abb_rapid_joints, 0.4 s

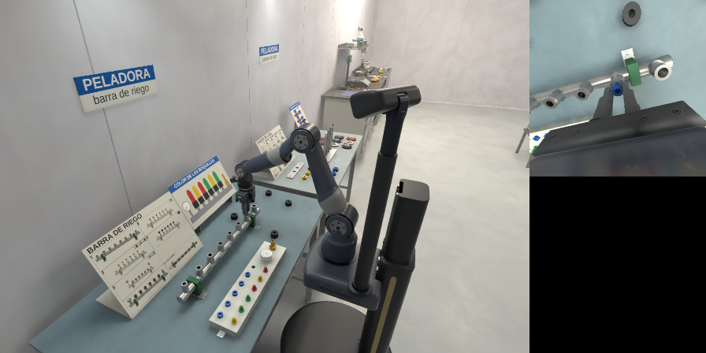R joints 2 33 86 0 60 -2, 515 -16 125, 1 0 -100, 0 -100 0, 20. Torso joints 505. Base. Camera -69 985 925, 38 -80 -47, -90 -43 -1
MoveAbsJ [2.2,33.4,86.2,0.2,59.9,-2.3], vmax, fine, tool0;
g_MoveTo 20.0;
Set_torso [505.4];
Set_base [0.0,0.0,0.0];

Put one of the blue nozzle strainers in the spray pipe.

MoveAbsJ [2.2,34.6,86.9,0.2,58.0,-2.4], vmax, fine, tool0;
g_MoveTo 14.1;
